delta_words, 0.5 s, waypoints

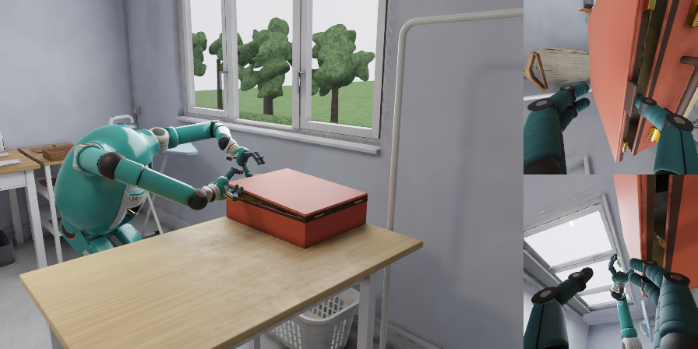R -91 428 1595, 56 -6 82, -16 97 19, 50, tips 0 -34 145, 12 33 146, -12 33 147. L -23 447 1843, 64 38 -67, -25 92 29, 60, tips 0 39 145, 12 -38 147, -12 -38 147. Base. Camera 624, 0 25 97, 100 1 0

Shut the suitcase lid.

R right 0 open 1t500500500i500500500m500500500 L down 14 tipaway 1 close 3t500498500i500500500m500500500 B500500500
